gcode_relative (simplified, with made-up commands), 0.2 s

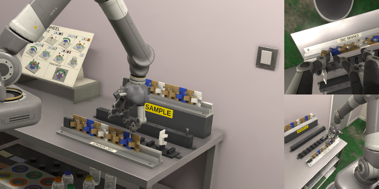R 528 -118 131, 0 9 -100, 8 99 9, 6, tips 0 -16 175, 30 98 175, 0 14 178, -30 102 174. Base. Camera -623 -1369 775, 66 69 -29, 74 -67 8

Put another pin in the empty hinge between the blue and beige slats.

G91 G1 X0.0 Y-0.1 Z-4.3 A0.0 B0.0 C0.0 S0.0
